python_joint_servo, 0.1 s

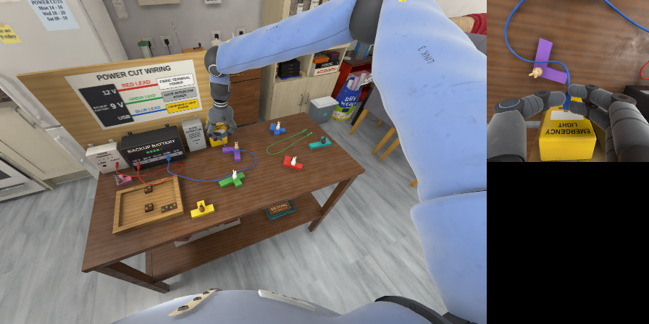R joints 106 7 -116 88 -61 15 60, 804 128 100, 4 9 -100, -38 92 7, 4, tips 0 -15 159, 15 9 161, -15 13 160. Torso joints 668. Base. Head 2 48. Camera 137 0 681, 66 2 -75, 3 -100 0
arm.servo_j([1.849, 0.122, -2.032, 1.538, -1.058, 0.260, 1.056])
arm.gripper.move(0.004)
arm.move_thumb(0.000, -0.015, 0.159)
arm.move_index(0.015, 0.009, 0.161)
arm.move_middle(-0.015, 0.013, 0.160)
torso.move(0.668)
base.move(0.000, 0.000, 0.000)
head.move(0.028, 0.846)

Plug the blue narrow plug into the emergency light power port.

arm.servo_j([1.811, 0.092, -2.060, 1.489, -1.045, 0.275, 1.019])
arm.gripper.move(0.000)
arm.move_thumb(0.000, 0.000, 0.150)
arm.move_index(0.015, -0.003, 0.153)
arm.move_middle(-0.015, 0.000, 0.154)
